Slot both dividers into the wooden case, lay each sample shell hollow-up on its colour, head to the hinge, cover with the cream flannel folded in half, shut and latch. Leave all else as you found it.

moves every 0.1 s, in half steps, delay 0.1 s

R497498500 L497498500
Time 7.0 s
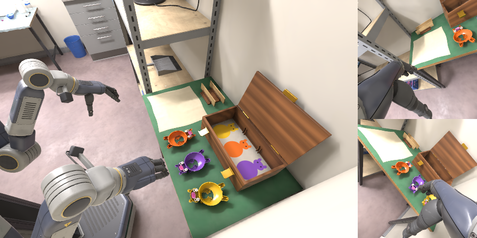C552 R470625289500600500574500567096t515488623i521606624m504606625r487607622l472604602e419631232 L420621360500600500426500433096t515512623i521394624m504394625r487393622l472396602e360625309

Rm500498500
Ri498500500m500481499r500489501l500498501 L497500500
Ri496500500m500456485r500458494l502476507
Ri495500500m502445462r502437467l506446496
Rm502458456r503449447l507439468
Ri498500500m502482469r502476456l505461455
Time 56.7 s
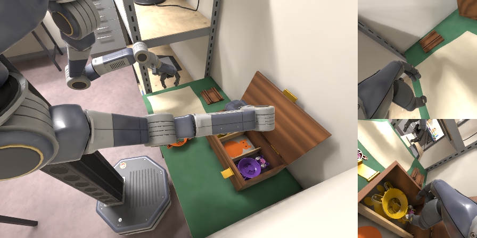C552 R552637358520596521462488592027t515518624i515576625m507543567r490542559l478541553e479599315 L484646420500600500408500461045t515483624i524423625m506423626r490460566l478460559e384612395

R406460473496498499500m500500505e429546501
R395480471496498499500m500500505l500500503
R388490470494498500500r500500502l500500502
R388492470494498500500l500500502
R389502471494498500500l501499502
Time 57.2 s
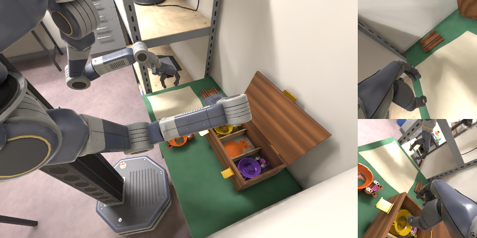C552 R525629351522596517461493592030t515515624i515578625m507543574r490541565l478540558e458613311 L483646420500600500408500461045t515483624i524423625m506423626r490460566l478460559e384612395

R395516474494498500500t500499500i500501500r500500501e419540444
R412544481493498499500e425534431
R434564490494498498500e440528423
R456560493496498499500
R473542495497500500500
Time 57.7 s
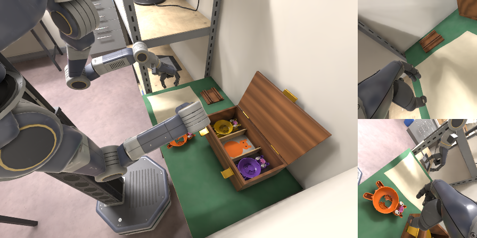C552 R501640346524596512459499591032t515515624i515579625m507543574r490540566l479539560e440621293 L483646420500600500408500461045t515483624i524423625m506423626r490460566l478460559e384612395

R489522498497500500500
hold
R499500499
hold
R499502499
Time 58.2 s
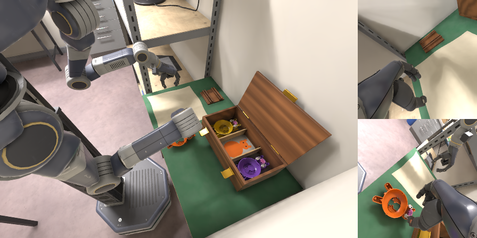C552 R500643346524597510459500591032t515515624i515579625m507543574r490540566l479539560e438622291 L484646420500600500408500461045t515483624i524423625m506423626r490460566l478460559e384612395

R503516500
R509532502
R513540503
R510540504
R506534502
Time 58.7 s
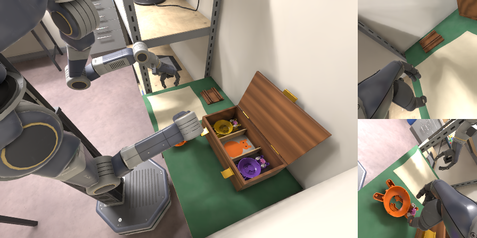C552 R502650347523597510459500591032t515515624i515579625m507543574r490540566l479539560e439622290 L484646420500600500408500461045t515483624i524423625m506423626r490460566l478460559e384612395

R503526500501502499500t500505500i500496500
R501516499i500495500
R499506499t500505500i500495500
Rt500504500i500495500
R497502500t500504500i500495500
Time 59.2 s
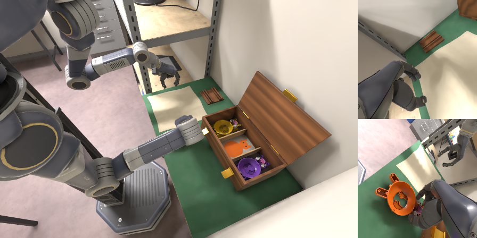C552 R503655348524597511460500592024t515519624i515574625m507543574r490540566l479539560e438622289 L484646420500600500408501461045t515483624i524423625m506423626r490460566l478460559e384612395

Rt500504500i500495500
R499502499t500504500i500495500
Rt500499500i500495500
Rt500503499i500496499
Rt501507498i501493498m500500498r500500498l500500498
Rt501513497i501490497m500500497r500500497l500500497
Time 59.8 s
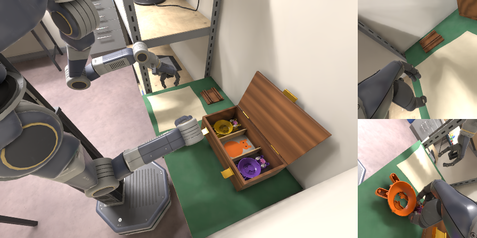C552 R503656348524597511460500592019t515522624i515568625m507543574r490540566l479539560e438622289 L484646420500600500408501461045t515483624i524423625m506423626r490460566l478460559e384612395

R497496497t501508499i501494499m500500497l501500497
R491480495t500504500i500497500m500500497r500500497l501500497
R483462493m500500497r500500497
R475446489i500496499m500500497
R473430482m500500497r500501498l500501499
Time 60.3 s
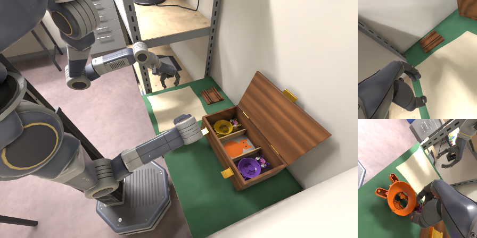C552 R501651347524596511460500592018t515523624i515568626m507544569r490540561l479539555e437622287 L484646420500600500408500461045t515483624i524423625m506423626r490460566l478460559e384612395

R487410478
R513400477t500506499i501495499m500501498r499501498l500501499e530488569
R548414479499502501500t500507498i501493498m500501498r499501498l500501498e553478597
R578438481t500508498i501492498m500501498r500501497e574468597
R601470485499502501500t500509498i501491498m500500498l500501498e584462577
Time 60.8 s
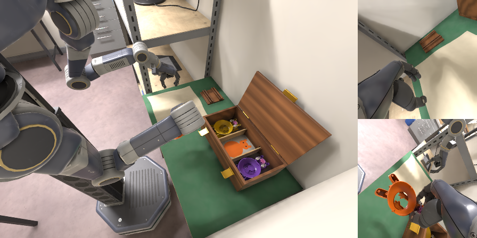C552 R508627341524597510461500592017t515524624i515567625m507545565r490542558l479541553e448618303 L483646420500600500408501461045t515483624i524423625m506423626r490460566l478460559e384612395

R611494489500502500500t501508499i501493499m500500498r500501498e585460551
R613504487t501507499i501494499e586458533
R613504487t501508499i501493499e588456522
R614504489500502497500i501491498l500500499e589452512
R614506489t501510498i502490497r500501499e587448502
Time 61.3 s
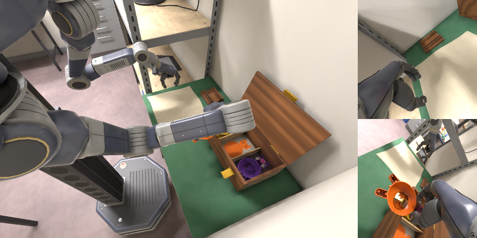C552 R536627338523597510461499592017t515524624i515568625m507545563r490542557l478541552e472606312 L484646420501600500408501461045t515483624i524423625m506423626r490460566l478460559e384612395

R607506491m500500499
R599504491501502499500t501512497i502489497
R576502493i501489498
R548502494500502497500
R521500497
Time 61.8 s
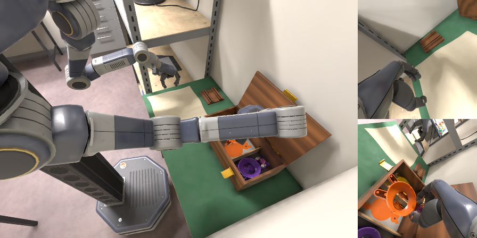C552 R562628335523597510463500593016t515525624i516567625m507545563r490543556l478541551e490593309 L484646420500600500408500461045t515483624i524423625m506423626r490460566l478460559e384612395

R506498500t501509498i501490497
Rt500505499i500493498
Ri500495499m500500502r500499501l501500501
R499502499m500500503r500499502l501499502
R499518499500502500500
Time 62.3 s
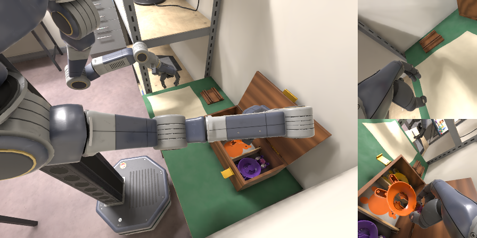C552 R563628335524597510463500593017t515524624i515568625m507545563r490543557l478541551e490593308 L484646420500600500408501461045t515483624i524423625m506423626r490460566l478460559e384612395

R499534499m500500502r500499502l500499502
R500548497500502500500
R499558499
R499562499
R497560497
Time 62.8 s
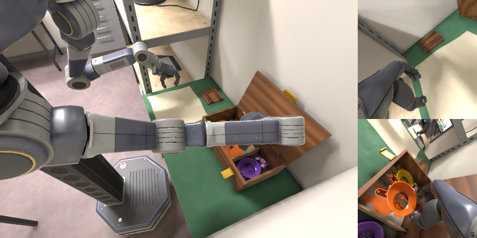C552 R564640336524597509464500593017t515524624i515568625m507544566r490541559l478540553e489596306 L484646420500600500408501461045t515483624i524423625m506423626r490460566l478460559e384612395

R497550497i501494499
R499542499
R499532499
R497520500
R499510499m500500501
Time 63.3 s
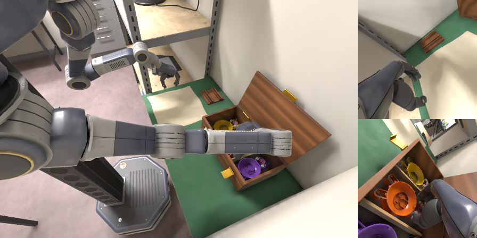C552 R564653335524597509464500593017t515524624i515568625m507545566r490541559l478540553e489597304 L484646420500600500408501461045t515483624i524423625m506423626r490460566l478460559e384612395

R497502497
hold
Rt501507499i501493498
Rt500504500i500496499
Rt500501500i500499500
R499498499t500499500i500501500
Rt500498500i500502500
R499494499t500497500i500503500
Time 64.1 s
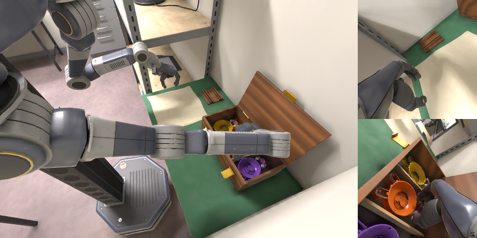C552 R563653335524597509464500593019t515523624i515569625m507545567r490541559l478540553e489597304 L484646420500600500408501461045t515483624i524423625m506423626r490460566l478460559e384612395

R499476499t500496500i500505500
R496452499t500496500i500506500m500500502r500500502l500500502e498494514
R490424499t500494500i500507500m500499504r500498503l500499504e494494522
R479406503500506500500t500497500i500504500m499499505r500498503e486500525
R453416523499522504500t501498500i500502500m499499505r500498503l501499504e457518537
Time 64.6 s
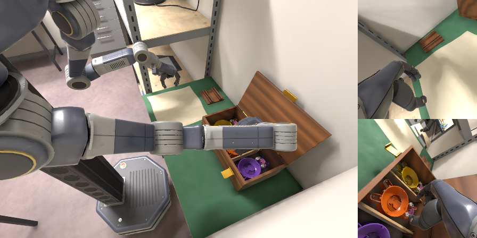C552 R562638336525596509466500594029t514516624i515577625m507544571r490540562l478539557e487597308 L484646420500600500408500461045t515483624i524423625m506423626r490460566l478460559e384612395

R426440547498540509500r500500502l501500502
R410464565499552510500r500500502
R404480572501556511500l500500501
R404488572501558511500r500500502
R405492571501560511500e399530512
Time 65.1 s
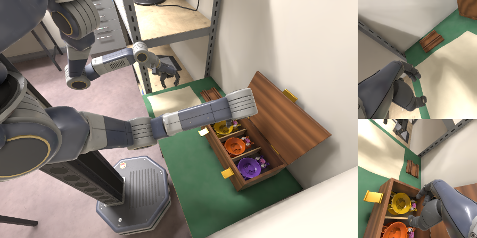C552 R536628354517599497517500598029t515516624i515578625m506543574r490539565l479539559e461608317 L483646420500600500408500461045t515483624i524423625m506423626r490460566l478460559e384612395

R406500567504562511500r500501501
R407514560505562512500t500501500i500499500
R409532548506562511500
R415546539508562509500
R423558530508560509500
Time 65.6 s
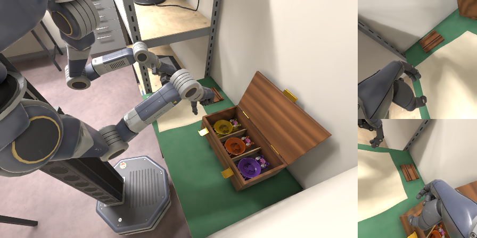C552 R514634368506600496565499576028t515517624i515577625m506543574r491540566l479539560e437616310 L483646420500600500408500461045t515483624i524423625m506423626r490460566l478460559e384612395

R429562523509556508500
R446550516507544504500e467510465
R462532509504530504500
R479516506503514503500
hold
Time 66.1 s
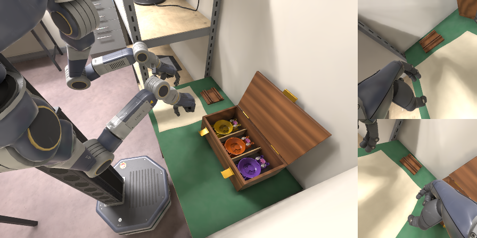C552 R501646373501600500587499550028t515517624i515577625m506543574r491540566l479539560e430619302 L484646420500600500408500461045t515483624i524423625m506423626r490460566l478460559e384612395

hold
hold
Rt500499500i500501500m500500501
Rt500493501i501505501m500500510
Rt500485501i503518501m499513534
Rt500478500i505525499m499544548
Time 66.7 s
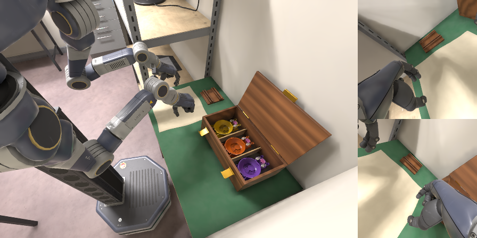C552 R501646373501600500587499550046t515507625i517589627m505547597r491540566l479539560e430619302 L484646420500600500408500461045t515483624i524423625m506423626r490460566l478460559e384612395

Rt500482499i506518499m501558539
Rt500488499i506509499m502550517
Rt500492498i504505499
Rm500510499
hold
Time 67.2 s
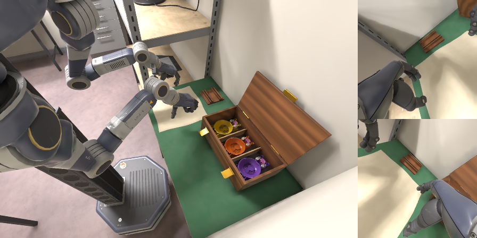C552 R501646373501600500587499550096t515489623i524605625m507605626r491540566l479539560e430619302 L484646420500600500408500461045t515483624i524423625m506423626r490460566l478460559e384612395

R500504497t500505501i500498501m500499500 L499502499
R500512497t500512503i500494502m500495500r500500499l500500499 L499510499
R499518499t500509501i500490501m500493500r499500500l501500500 L499518499
R499518499i500496500l501500500 L499520499
R499518499t500506499i500492499m500490500r500500501l500500501 L499518499
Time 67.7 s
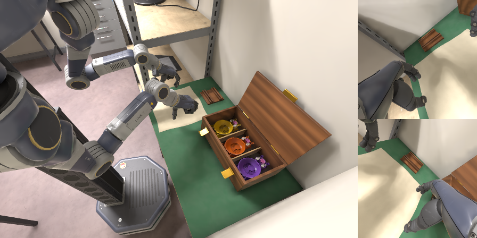C552 R501649373501600500587499550084t515499625i524596626m506600625r490540565l479539559e430619301 L484649421500600500408500461045t515483624i524423625m506423626r490460566l478460559e384611395

R499520499t500502499i500497499m500490500 L497520497
R501522499t500510500i500489500m500488500 L497520497500498500500
R501520499500498500500t500505500i500495500m500495500 L499518499
R500520497t500512500i500488500m500490500 L500520497
R500520497t500503500i500499500m500498500l500500499 L500520497
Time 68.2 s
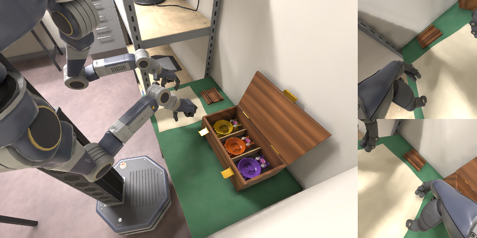C552 R501655373501600500586500551063t515508624i524586625m506586625r490540566l479539560e431620299 L484655420500600500408500460045t515483624i524423625m506423626r490460566l478460559e383611395

R499522499t500509500i500496500m500495499r500500498l500500498 L499522499t500499500i500501500m500501500
R499524499t500503500i500495500m500495500r499500500l501500500 L499524499
R500520497t500503500i500495500m500495500 L499520499t500495500i500505500m500506500
R500512497t500503500i500495500m500495500r500500501l500500501 L499510499i500505500
Rt500504500i500495500m500495500 Lt500496500i500505500m500506500
